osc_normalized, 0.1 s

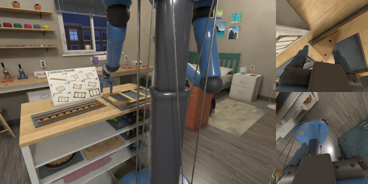R 235 -205 115, 0 0 -100, 0 -100 0, 94. L 578 357 59, -18 6 -98, -24 -97 -1, 81. Base. Camera -722 209 472, 94 -11 -31, -11 -99 -1

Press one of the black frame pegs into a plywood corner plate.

[0.000, 0.000, 0.000, 0.000, 0.000, 0.000, -0.99, -0.084, 0.071, 0.049, 0.001, -0.003, 0.051, 0.13, 0.000, 0.000, 0.000]
